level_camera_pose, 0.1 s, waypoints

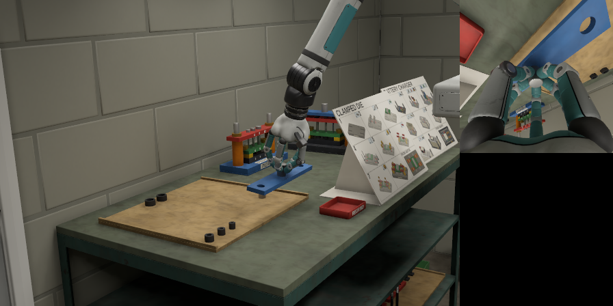R 124 406 1517, -23 95 22, -68 -32 66, 18, tips 0 -19 145, 15 -6 144, 10 12 145, -10 14 145, -17 -7 145. Base. Camera 544, -1 23 97, 100 4 0
R531601629477595522432468566018t500500500i500500500m500500500r500500500l500500500 B500500500

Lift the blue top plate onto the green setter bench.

R532602622473593526433462564004t500522486i473510479m481478479r518476479l530509478 B499499500
